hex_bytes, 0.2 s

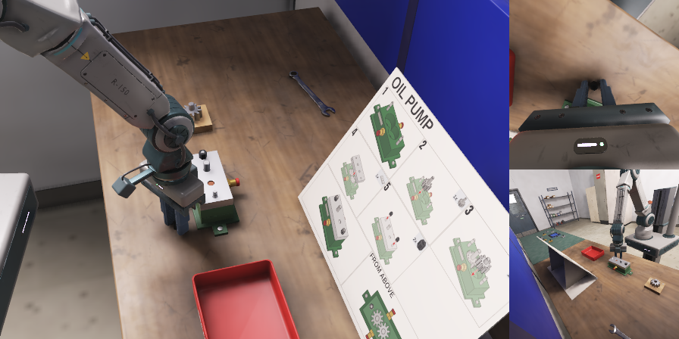R -131 817 719, 0 100 -1, -73 0 68, 22. Camera 830, 1 69 72, 100 -1 0

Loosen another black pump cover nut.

80080077F7FE7FCA3CCC2
